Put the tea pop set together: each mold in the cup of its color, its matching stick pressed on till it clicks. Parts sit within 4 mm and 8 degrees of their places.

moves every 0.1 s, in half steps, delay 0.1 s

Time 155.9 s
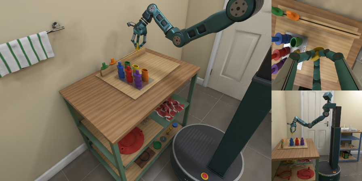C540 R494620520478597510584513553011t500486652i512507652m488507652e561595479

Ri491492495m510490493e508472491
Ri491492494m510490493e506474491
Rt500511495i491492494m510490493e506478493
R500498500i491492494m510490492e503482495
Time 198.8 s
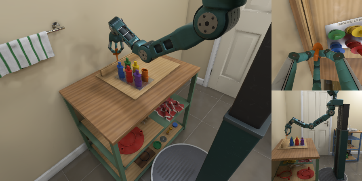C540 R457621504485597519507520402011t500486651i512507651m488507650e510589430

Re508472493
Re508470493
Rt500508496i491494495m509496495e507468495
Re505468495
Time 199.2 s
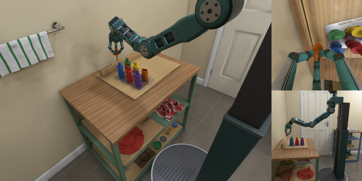C540 R457621504485597519507520402011t500486651i512507651m488507650e511582429

Re505468495
Re505466497
Re505464497
Re503464496
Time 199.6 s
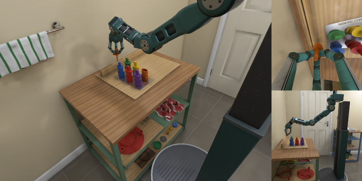C540 R457621504485597519507520402011t500486651i512507651m488507650e512575428

Re502464498
Re502464498
Re502462500
R500498500e500460500
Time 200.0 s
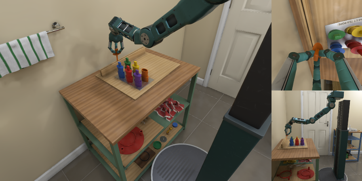C540 R457621504485597519507520402011t500486651i512507651m488507650e512568428

Re500466502
R500498500e500474502
Re500484500
hold
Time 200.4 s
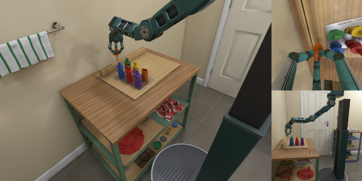C540 R457621504485597519507520402011t500486651i512507651m488507650e512561428

R500498500i491493495m509496495e500492500
Ri491493495m509496495e500494500
Ri491493495m509496495
Ri491493495m509496496
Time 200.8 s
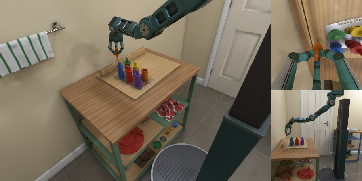C540 R457621504485597519507520402011t500486651i512507651m488507650e512559428

Ri491493495m509496496
Ri491493495m509496496
R500496500500502500500i491493495m509496495
R502482498500508500500i491493495m509496495
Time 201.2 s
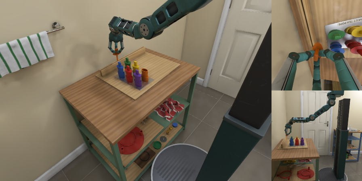C540 R457621504485597519507520402011t500486651i512507651m488507651e512559428

R508466493500516500500i491493495m509496495
R522454482498526500500i491493495m509496495
R539450469498536500500i491493495m509496495
R553460460498540500500i491493495m509496495
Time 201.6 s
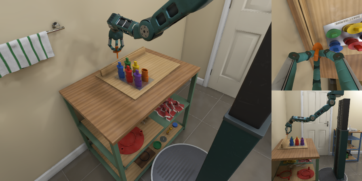C540 R459615502487597520497520402011t500486651i512507651m488507651e512561426

R561474454498542500500i491493495m509496495
R564486450496540499500i491493495m509496496
R566492450496540499500i491493494m509496495
R568500451496542497500i491493494m509496495
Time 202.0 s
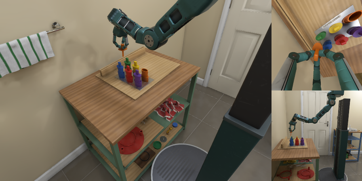C540 R471609493493597522469519407011t500486651i512507651m488507650e516569419

R568504451496542497500i491493495m509496495
R566508450496540497500i492493495m509496495
R566512450498540498500t501509496i492493495m509496495
R566518450498542498500i492493495m509496496
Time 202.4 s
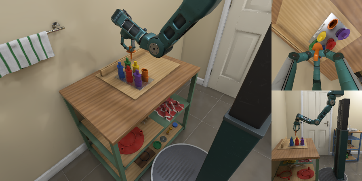C540 R485609483499598521443517419011t500486651i512507651m488507650e521575414

R563524452496542499500i491493495m509496496
R558534459496540499500i491493495m509496496
R548542465496536499500t501508496i491493495m509496495
R531542478498528498500t501508496i491493495m509496495
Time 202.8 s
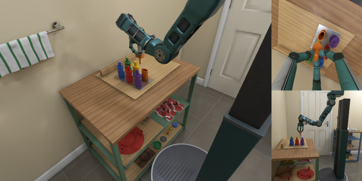C540 R498614473505598519422516439011t500486651i512507651m488507651e527580408

R515534489498520498500t501508496i491493495m509496495
R505518497t501508496i491493494m509496495
R500506500t501508496i491493494m509497495
Rt501508496i491493494m509497495
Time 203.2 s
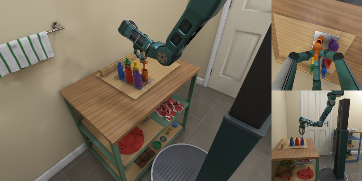C540 R502621470509598517414517451011t500486651i512507651m488507651e529581407

Ri491493495m509497495
R502500500500502500500i491493495m509497496
R503506505498506500500i491493495m509497496
R504516509498510502500t501508496i491493495m509497496
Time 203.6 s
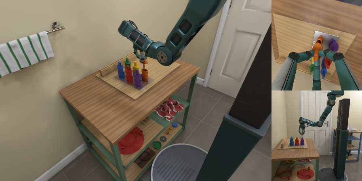C540 R502621470509598517414517452011t500486651i512507651m488507650e529581407

R504532511496514501500t501508496i491493494m509497495
R502546509494518501500t501508496i491493494m509497495
R501550506494518501500t501508496i491493494m509497495
R499546504496516501500i491493495m509497496
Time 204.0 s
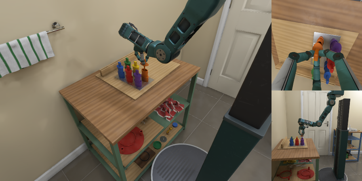C540 R503627472511599513410515460011t500486651i512507651m488507650e527579410

R500536502i491493495m509497496
R500524500i491493495m509497496
R500520498i491493494m509497495
R500520498i491493494m509497495
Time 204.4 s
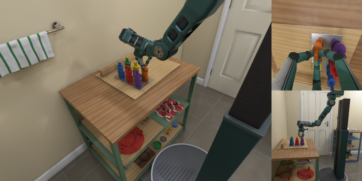C540 R503635472511599510407514466011t500486651i512507651m488507650e526578413

R500524500i491493494m509497495
R500530500500500502500t501508496i491493495m509497496
R500538498t501508496i492493495m507498497
R502540498t501509496i492493496m506499499
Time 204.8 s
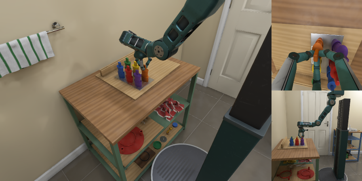C540 R503638473510599511407514466009t500486651i512507650m490506649e526577413

Rt500508497i491495496m507496497
hold
R504532499
hold
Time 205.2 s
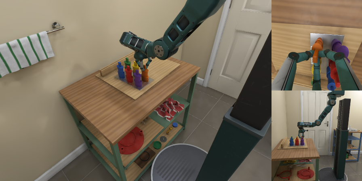C540 R503639472510599511407513466009t500486651i511507648m490506649e525577414

R505526497
R503504496
R502484498
R502484500
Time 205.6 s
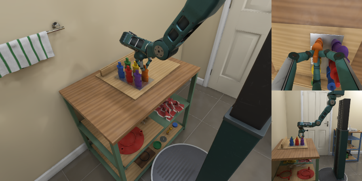C540 R503639472510599511407513466009t500486651i511507649m490506649e526577413

R502488500t500506498i493496497m505497498
Rt500502499i498499499m501499499
Rt500499500i501500500m499500500
Rt500499499i501501499m499501499
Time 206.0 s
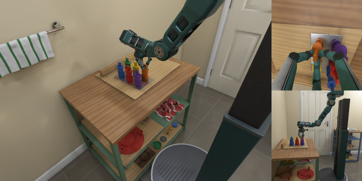C540 R503637472510599510407513466010t500485652i512507650m490506650e526578413

Rt500498499i502501499m498501499
Rt500498500i502501500m498501500
Rt500494500i505503501m495503501
Ri506503502m493504503
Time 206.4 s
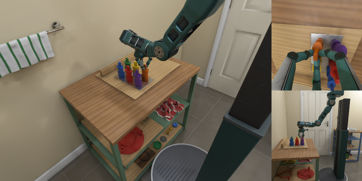C540 R503637472510599510407513466014t500483651i514508650m488507649e526578413

Rt500495501i505503502m493504503
Rm495503502
Ri502501501m497502501
hold
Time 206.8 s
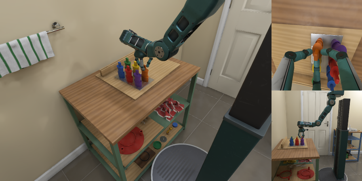C540 R503636472510599510407513466028t500477652i519511652m482511652e526578413

R500494500
R500474500
R500454500504500501500
R500438500511500506500
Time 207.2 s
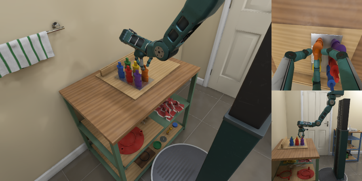C540 R503634472510599510407513466030t500476653i520512652m480511652e526578413

R500430498520500512500t500497500i503502501m496502501
R503430496527500516500t500491500i508505501m492505501
R505432495533500517500t500486500i513507500m487507500
R503436495535500520500t500483500i515509500m485509500
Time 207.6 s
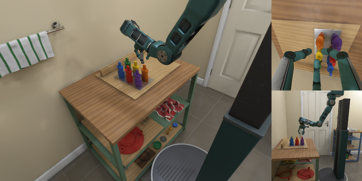C540 R503621472503597523406510468036t500473653i522513653m477513653e530581408

R501442496533500519500
R500456498525500516500
R500470500516500510500
R500484502
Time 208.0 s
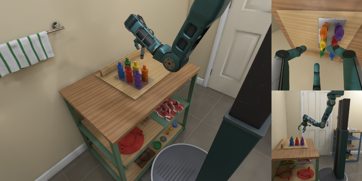C540 R503608472490589544405505469068t500457653i536521653m463521653e536585400

hold
hold
hold
hold
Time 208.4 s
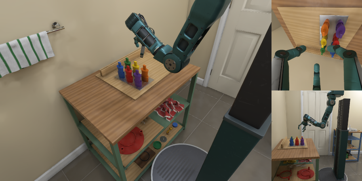C540 R503606472489588547405504469070t500457653i537521653m463522653e536586400

R500500500502500500500
hold
hold
hold
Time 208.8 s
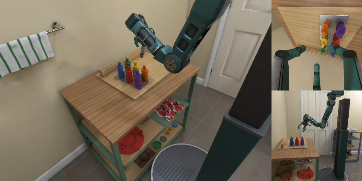C540 R503606472489587548405504469070t500457653i537522653m462522653e536586399

hold
hold
hold
hold
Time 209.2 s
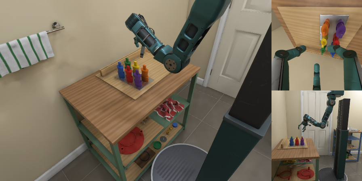C540 R503606472489587547405504469070t500457653i537522653m463522653e536586399

hold
hold
hold
hold
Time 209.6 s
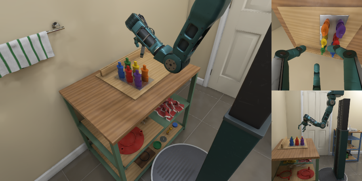C540 R503606472489587547405504469070t500457653i537522653m462522653e536586399

done
